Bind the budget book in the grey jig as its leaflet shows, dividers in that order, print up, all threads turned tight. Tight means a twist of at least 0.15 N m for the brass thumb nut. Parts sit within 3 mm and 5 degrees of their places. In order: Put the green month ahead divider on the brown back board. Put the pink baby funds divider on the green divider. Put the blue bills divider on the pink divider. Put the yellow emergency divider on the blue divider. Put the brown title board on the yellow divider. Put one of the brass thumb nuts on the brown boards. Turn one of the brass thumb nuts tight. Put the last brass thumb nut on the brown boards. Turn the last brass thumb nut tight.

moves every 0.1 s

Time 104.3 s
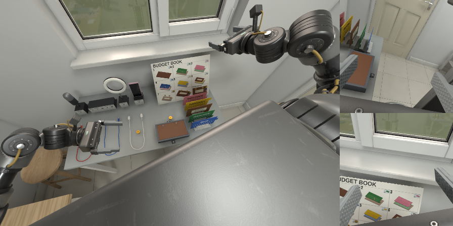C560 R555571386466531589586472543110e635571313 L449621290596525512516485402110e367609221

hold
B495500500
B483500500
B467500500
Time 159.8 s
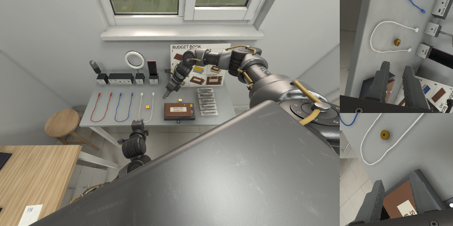C560 R488659369453585476538544581038e570580355 L460653323492558581491419557022e425642227

R440531493513504471500
R441530493513504471500
R445527493513503473500
R453523492512503476500
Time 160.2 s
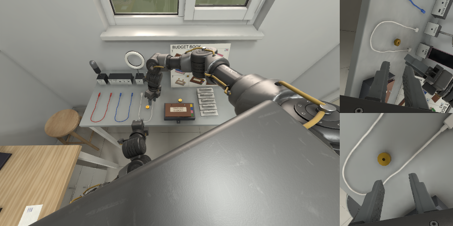C560 R468670367482598490552518584038e528580352 L460653323492558581491419557022e425642227

R471513495508502484500
R488505498
hold
hold
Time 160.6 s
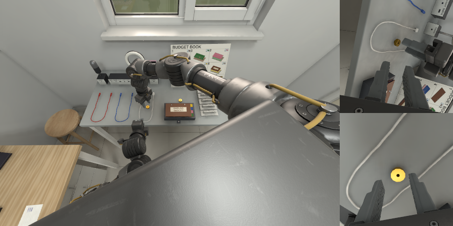C560 R458674365500600500555500584038e508580343 L460653323492558581491418557022e426642227

hold
hold
L499500499
R499499499 L499500499
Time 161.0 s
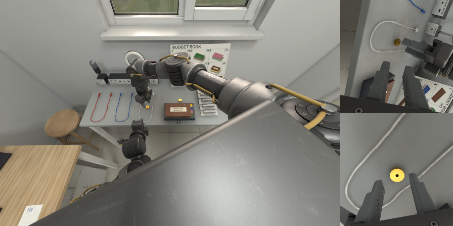C560 R458674365500600500555500584038e508580343 L460653323492558581491418557022e426642227

hold
hold
R500505500
R500510500
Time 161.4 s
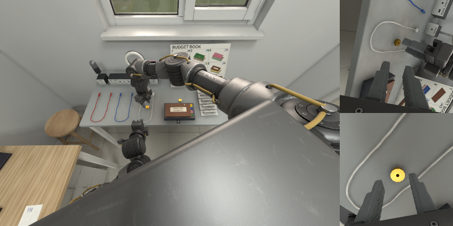C560 R458674365500600500555500584038e508580343 L460653322492558581491418557022e425642227

R501517500
R501519500
R501518500
R501512500501501500500
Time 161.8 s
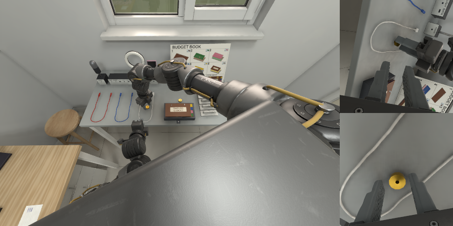C560 R458681365500600500555500584038e505584340 L460653322492558581491419557022e425642227

R501506500
hold
hold
hold
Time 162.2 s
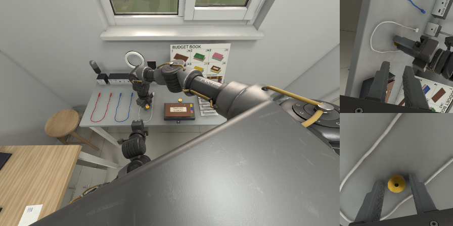C560 R458682365500600500556500583038e505585339 L460653322492558581491418557022e425642227

hold
hold
hold
R501500501
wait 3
R500499500500500500462
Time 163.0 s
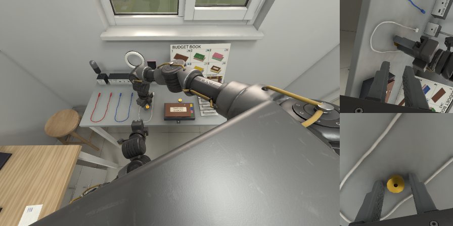C560 R458682365500600500556500583038e505585339 L460653322492558581491418557022e425642227

hold
hold
hold
R500498500
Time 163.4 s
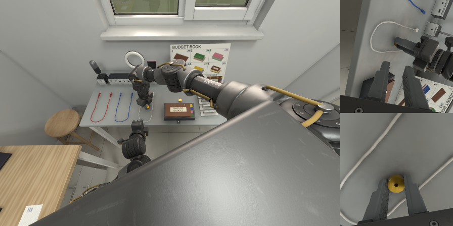C560 R458682365500600500556500583023e505585339 L460653322492558581491418557022e425642227

R501489500500498500500
R505478500500494500500
R519471500500477500500e533475529
R534470499500459500500
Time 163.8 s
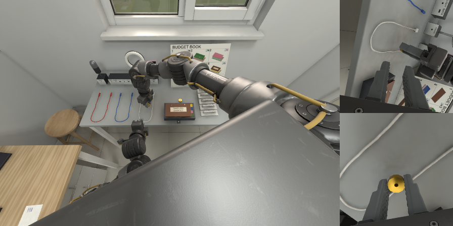C560 R462674366500600501540499592023e511580345 L460653322492558581491418557022e425642227

R549473498499446500500
R556476498499441500500
R560481498499440499500
R560485497499440499500
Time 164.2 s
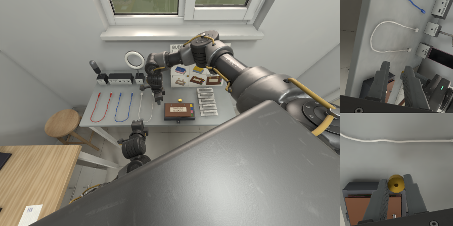C560 R482666365499600501467499594023e533568357 L460653322492558581491418557022e425642227

R557490497499440499500
R551496498499443499500
R538503499499455500500
R524509500500470500500
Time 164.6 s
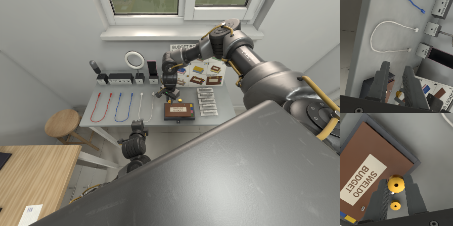C560 R499665365499600500415499553023e549561360 L460653322492558581492418557022e425642227

R511510500500485500500
R504509500
hold
hold
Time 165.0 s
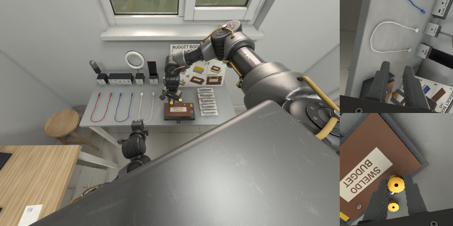C560 R502668365500600500411500546023e551562360 L460653322492558581491419557022e425642227

hold
R500501500
R500503500
R500505500
R500506500
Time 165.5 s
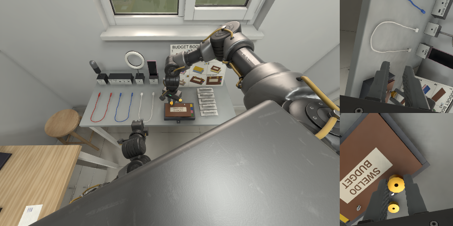C560 R502669365500600500411500546023e551563360 L460653322492558581491419557022e425642227

R500506500
R500506500500504500500
R500504499500525500500
R499501499500548500500
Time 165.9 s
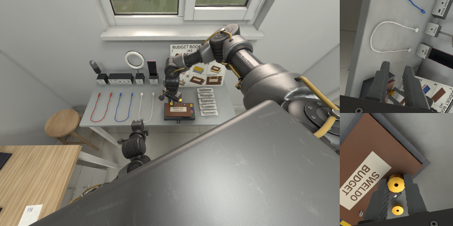C560 R502671365500600500421500561023e551565360 L460653322492558581491418557022e425642227

R500502499500564500500
R500502500500569500500
R500502500500570501500
R500502500500570501500
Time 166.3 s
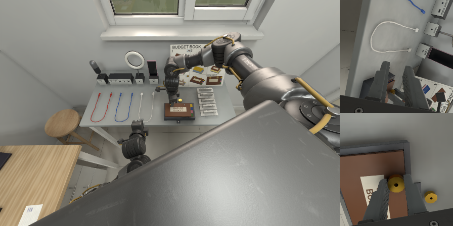C560 R502671365500600500485500599023e554570359 L460653322492558581491418557022e425642227

R500502500500570500500
R500502500500570500500
R500502500500570500500e504511497
R500502500500570500500
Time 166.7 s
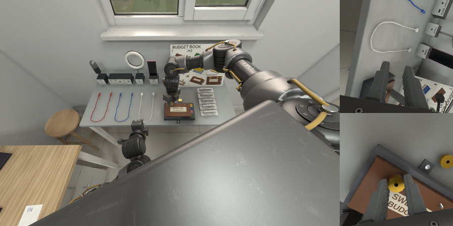C560 R502671365500600500576500565023e556576358 L460653322492558581491418557022e425642227

R500502500500570500500e501507498
R500502500500570501500e503506498
R500502500500570501500e502503499
R500502500500570500500e500500500
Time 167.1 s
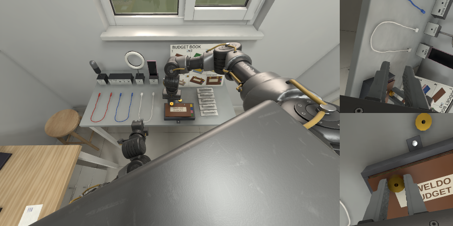C560 R501671365500600500598500481023e556578357 L460653322492558581491418557022e425642227

R501502500500570500500
R501502500500570500500e500501500
R501502500500570500500
R501502500500569500500e500499500
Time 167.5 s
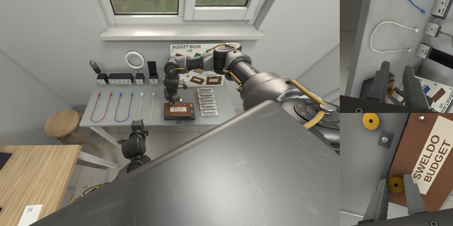C560 R502670365500600500546500411023e556578357 L460653322492558581491418557022e425642227

R501502500500570501500e500500500
R501502500500570501500e500497501
R501502500500570500500
R501502500499570500500e499501500
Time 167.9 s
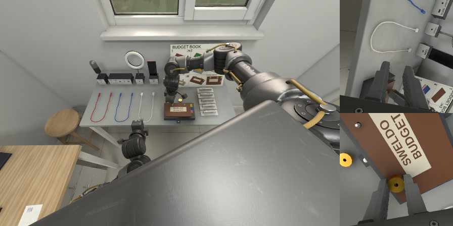C560 R501671365500600501470501405023e557578357 L460653322492558581491418557022e425642227

R501502500499570500500
R501502500499566500500e502505498
R501502500500545500500
hold
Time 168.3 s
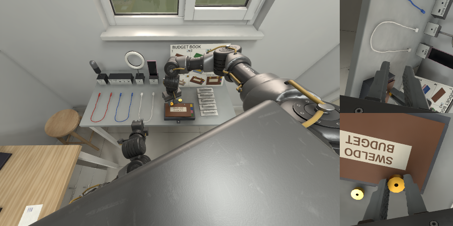C560 R502671365500600500409500458023e557579357 L460653322492558581491418557022e425642227

hold
hold
R500502500500501500510
R500502500500501500508
hold
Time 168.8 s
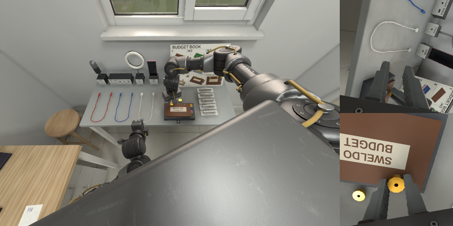C560 R501671365500600500408500460023e557580357 L460653322492558581491418557022e425642227

hold
R500500500500496500500
R500499499500476500500
R500499499500454500500
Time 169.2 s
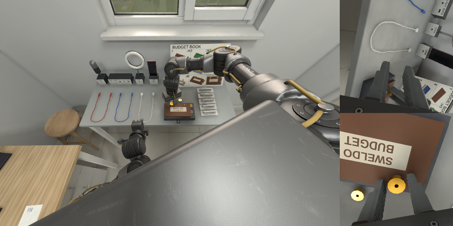C560 R502671365500600500412500452031e557580356 L460653322492558581491419557022e425642227

R500500500500439500500e497487504
R500501500500436500500
R500500501500435500500
R500500500500436500500
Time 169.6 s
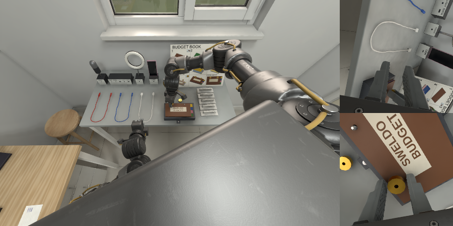C560 R502671365500600500465500406031e555575358 L460653322492558581491418557022e425642227

R500500500500435500500e496487503
R500500499500435500500
R500500500500435500500
R500500500500436500500e493486503
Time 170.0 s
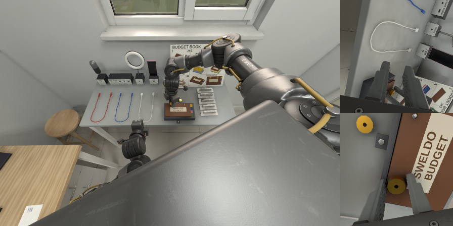C560 R502672365500600500556500417031e554571359 L460653322492558581491418557022e425642227

R500500500500435500500
R500499500501435500500
R500500500500435500500
R500500500500435500500e489485502
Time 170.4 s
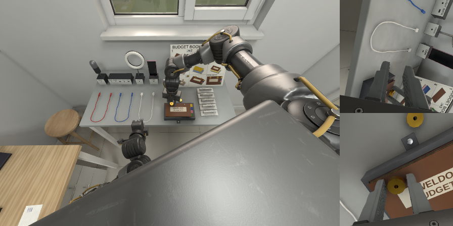C560 R502671365500600500597500476031e551566360 L460653322492558581491419557022e425642227

R500500500500435500500e493488501
R500500500501435500500
R500500499500435500500e501500500
R500500499500435500500
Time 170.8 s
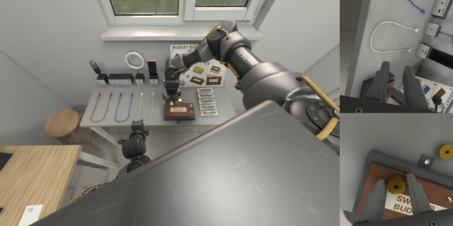C560 R502672365500600500576500565031e548562360 L460653322492558581491418557022e425642227

R501500500500435500500e503504500
R500500501500435500500
R500501500500434500500e500502500
R499500499500435500500e499500500
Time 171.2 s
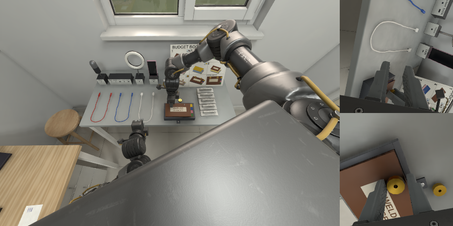C560 R502672365500600500501500600031e548562360 L460653322492558581491418557022e425642227

R500500499500435500500e501502500
R500500500500436500500
R500501500500435500500e499499500
R500500500500438500500
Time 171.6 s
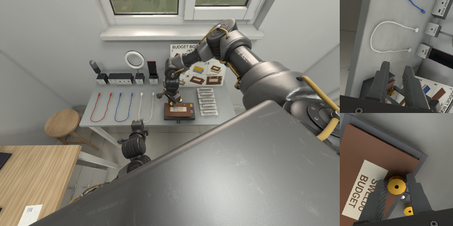C560 R502672365500600500426500567031e548562360 L460653322492558581491418557022e425642227

R500499500500459500500
R500499500500481500500
R500500500
hold
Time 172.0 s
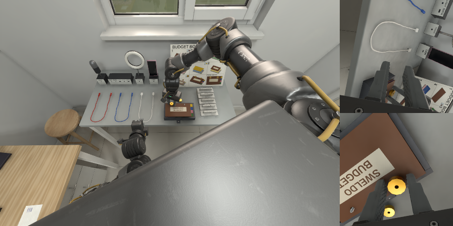C560 R502671365500600500407500536031e547561360 L460653322492558581491418557022e425642227

hold
R500500500500500500469
hold
hold
hold
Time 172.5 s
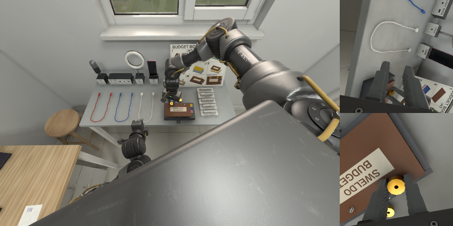C560 R502672365500600500407500536023e547561360 L460653322492558581491418557022e425642227

hold
hold
R500500500500513500500
R500500500500536500500
R500500500500555500500
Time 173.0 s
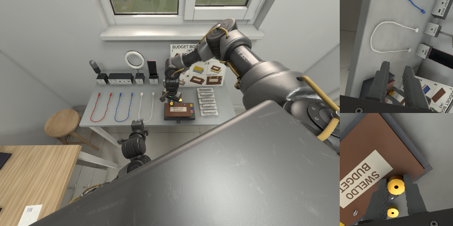C560 R502672365500600500414500552023e548562360 L460653322492558581491418557022e425642227

R500500500500563500500
R500500500500564500500
R500500500500565500500
R500500499500565500500
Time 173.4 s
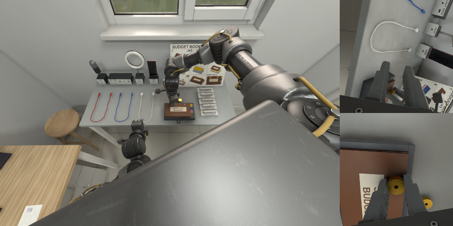C560 R502672365500600500481500598023e551567359 L460653322492558581491419557022e425642227

R500500499500565500500
R500500500500565500500
R500500500500565500500
R500500500500565500500
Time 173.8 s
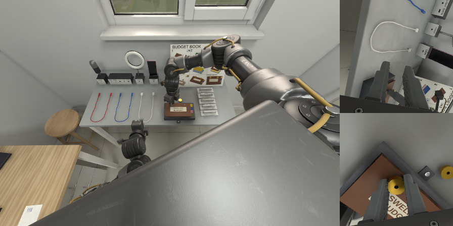C560 R502672365500600500552500585023e554573358 L460653322492558581491419557022e425642227

R500500500500564500500e505510497
R500500500500565500500
R500500500500565500500
R500500499500565500500
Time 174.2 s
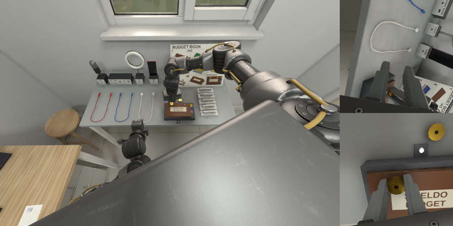C560 R502672365500600500600500508023e556577357 L460653322492558581491418557022e425642227

R500500499500565500500e501504499
R500500500500565500500
R500500500500565500500e499497501
R500500500500565500500
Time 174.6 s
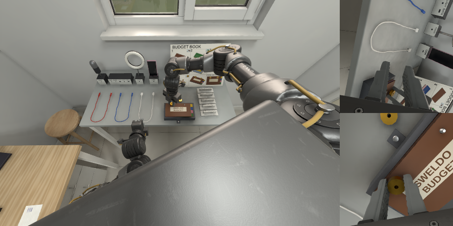C560 R502672365500600500572500431023e557579357 L460653322492558581491419557022e425642227

R500500499500566500500e499499500
R500500499500565500500e500500500
R500500499500565500500e499498501
R500500500500565500500e499498501
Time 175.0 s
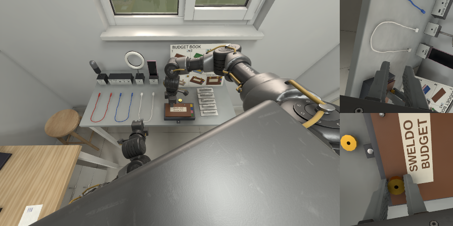C560 R502672365500600500496500400023e557579357 L460653322492558581491419557022e425642227

R500500500500565500500
R500500500500565500500e500500500
R500500500500565500500
R500500500500553500500
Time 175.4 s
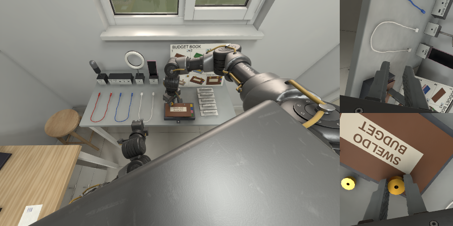C560 R502672365500600500422500437023e556579357 L460653322492558581491419557022e425642227

R500500500500530500500
hold
hold
hold
R500500500500500500510
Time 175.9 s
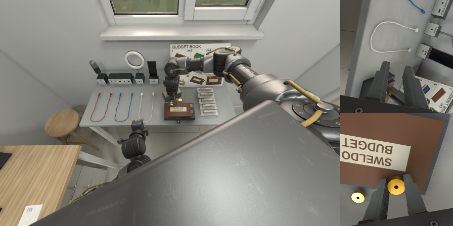C560 R502672365500600500408500460023e557581356 L460653322492558581491418557022e425642227

R500500500500500500508
hold
hold
R500500500500487500500e498493502
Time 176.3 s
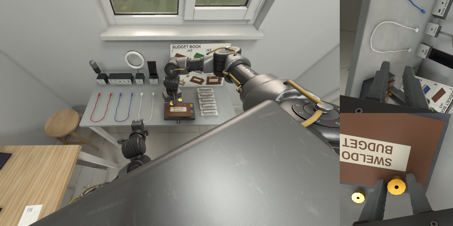C560 R502672365500600500409500459031e557581356 L460653322492558581491418557022e425642227

R500500500500465500500
R499499500500445500500
R500500499500437500500
R500500500500435500500
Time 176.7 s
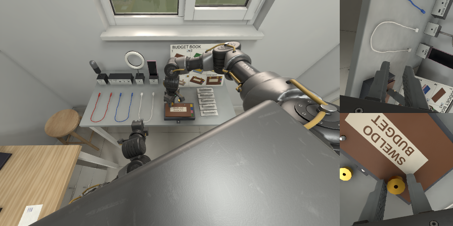C560 R502672365500600500455500411031e556577357 L460653322492558581491418557022e425642227

R501500500500435500500e495486504
R500499500500435500500
R500499500500435500500
R500500499500435500500
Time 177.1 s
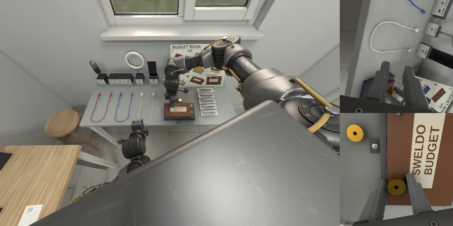C560 R502672365500600500537500407031e554572358 L460653322492558581491418557022e425642227

R500500500500435500500
R500500500500435500500e492485503
R499499500500435500500
R499499500500436500500
